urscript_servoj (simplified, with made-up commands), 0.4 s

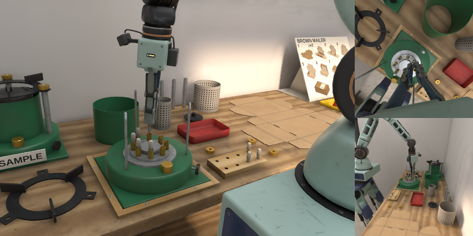R joints -22 23 -14 115 12 41 -53, 467 89 138, 4 5 -100, 80 -60 0, 9. Torso joints 407. Base. Camera -112 361 398, 79 -48 -39, -50 -87 5
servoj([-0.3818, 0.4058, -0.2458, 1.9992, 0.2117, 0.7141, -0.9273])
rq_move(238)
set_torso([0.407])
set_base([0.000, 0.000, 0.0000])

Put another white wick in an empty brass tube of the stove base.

servoj([-0.3774, 0.4081, -0.2424, 2.0032, 0.2177, 0.7056, -0.9306])
rq_move(255)
set_base([0.000, 0.000, 0.0001])
